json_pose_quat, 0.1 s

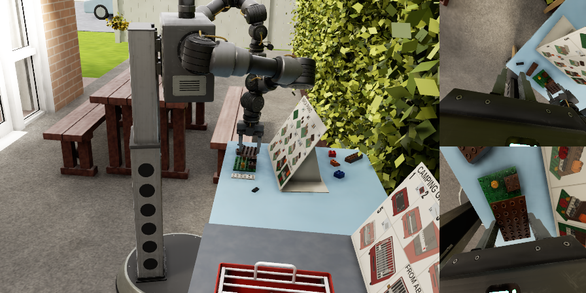R 311 -19 90, 0 -1 -100, 95 -32 0, 63. L 396 301 318, 0 1 -100, 24 -97 -1, 25. Base. Camera -80 -1591 804, 15 90 -40, 99 -15 3
{"right": {"position": [0.311, -0.019, 0.090], "rotation": [0.001, 0.811, 0.585, -0.004], "gripper": 0.063}, "left": {"position": [0.396, 0.301, 0.318], "rotation": [0.004, -0.993, -0.122, 0.001], "gripper": 0.025}, "base": [0.000, 0.000, 0.000]}

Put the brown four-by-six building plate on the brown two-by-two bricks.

{"right": {"position": [0.319, 0.007, 0.074], "rotation": [-0.002, 0.801, 0.598, -0.002], "gripper": 0.053}, "left": {"position": [0.396, 0.300, 0.318]}, "base": [0.000, 0.000, 0.001]}
